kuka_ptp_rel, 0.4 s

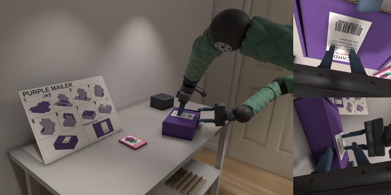R joints 63 44 -90 120 -23 -54 4, 772 -28 909, 91 40 -13, 12 3 99, 48. L joints 108 15 -126 88 -84 59 80, 877 -10 906, 21 4 -98, -20 98 0, 36. Torso joints 653. Base. Camera 430 1051 1347, 50 -81 -31, -84 -54 4

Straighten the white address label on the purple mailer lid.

R: GRIP(48.2)
L: PTP_REL {A1 1.33, A2 0.45, A3 -0.33, A4 5.93, A5 -2.17, A6 -0.44, A7 5.63}
